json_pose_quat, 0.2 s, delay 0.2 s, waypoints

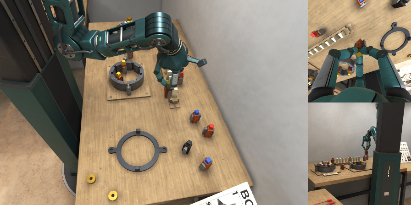R 341 20 171, 0 -1 -100, -67 -74 1, 9, tips 0 -14 151, 9 5 150, -12 7 151. Base. Camera 316 -465 665, -3 62 -78, 99 11 5
{"arm": {"position": [0.341, 0.020, 0.171], "rotation": [0.006, 0.932, -0.362, 0.002], "gripper": 0.009, "thumb": [0.000, -0.014, 0.151], "index": [0.009, 0.005, 0.150], "middle": [-0.012, 0.007, 0.151]}, "base": [0.000, 0.000, 0.000]}

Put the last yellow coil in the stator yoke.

{"arm": {"position": [0.318, 0.085, 0.172], "rotation": [0.001, 0.984, -0.180, -0.002], "gripper": 0.005, "thumb": [0.000, 0.006, 0.139], "index": [-0.011, -0.007, 0.135], "middle": [0.012, -0.008, 0.133]}, "base": [0.000, 0.000, 0.001]}
